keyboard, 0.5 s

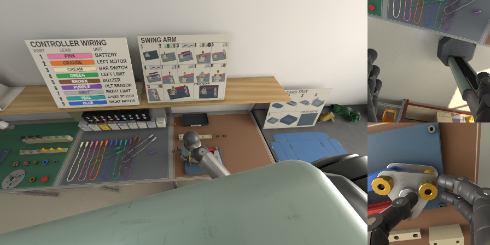R 35 747 255, 0 100 0, -100 0 2, 28, tips 0 -23 145, 23 21 146, 0 22 147, -23 101 130. L -486 235 133, 0 100 0, 97 0 23, 126, tips 0 76 145, 23 -74 147, 0 -74 147, -23 -74 147. Base. Head -13 56. Camera 1638, 0 83 56, 100 0 0

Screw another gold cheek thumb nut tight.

R> a7 s5 q61 x1
